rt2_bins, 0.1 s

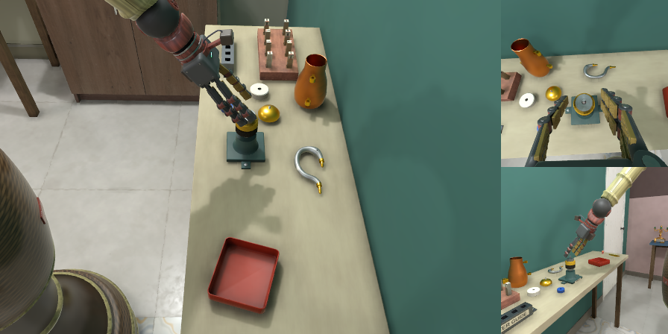R 692 2 153, 56 -26 -79, -43 -90 0, 70. Camera 374 -631 799, 30 55 -78, 90 -43 4

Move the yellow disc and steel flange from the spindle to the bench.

0 128 128 120 128 128 128 120
